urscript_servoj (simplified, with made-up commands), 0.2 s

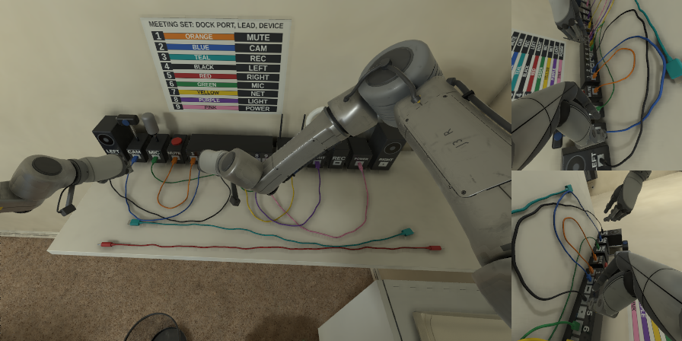R joints 94 22 -122 99 1 -46 73, 650 120 101, 68 -13 -72, 24 97 5, 8, tips 16 33 134, 17 68 136, 7 48 77, -11 43 71. L joints 51 88 -90 103 -36 -7 71, 620 435 95, 56 32 -77, -49 87 0, 12, tips 15 -30 134, 17 -70 136, 7 -47 80, -11 -43 71. Torso joints 886. Base. Head 0 47. Camera 136 3 634, 68 0 -73, 0 -100 0
right: servoj([1.6484, 0.3836, -2.1224, 1.7279, 0.0102, -0.8043, 1.2738])
right: rq_move(235)
right: set_thumb([0.016, 0.033, 0.134])
right: set_index([0.017, 0.068, 0.136])
right: set_middle([0.007, 0.048, 0.077])
right: set_ring([-0.011, 0.043, 0.071])
left: servoj([0.8985, 1.5361, -1.5711, 1.7918, -0.6247, -0.1253, 1.2454])
left: rq_move(225)
left: set_thumb([0.015, -0.030, 0.134])
left: set_index([0.017, -0.070, 0.136])
left: set_middle([0.007, -0.047, 0.080])
left: set_ring([-0.011, -0.043, 0.071])
set_torso([0.886])
set_base([0.000, 0.000, 0.0000])
set_head([-0.0011, 0.8189])

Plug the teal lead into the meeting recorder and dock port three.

right: servoj([1.6647, 0.4621, -2.1641, 1.8798, 0.0326, -0.9410, 1.3159])
right: rq_move(234)
right: set_middle([0.007, 0.048, 0.079])
right: set_ring([-0.011, 0.044, 0.070])
left: servoj([1.0874, 1.5504, -1.8283, 1.9098, -0.4933, -0.3222, 1.2222])
left: set_thumb([0.015, -0.031, 0.134])
left: set_index([0.016, -0.070, 0.136])
left: set_middle([0.006, -0.047, 0.079])
left: set_ring([-0.011, -0.044, 0.070])
set_torso([0.884])
set_head([-0.0022, 0.8187])
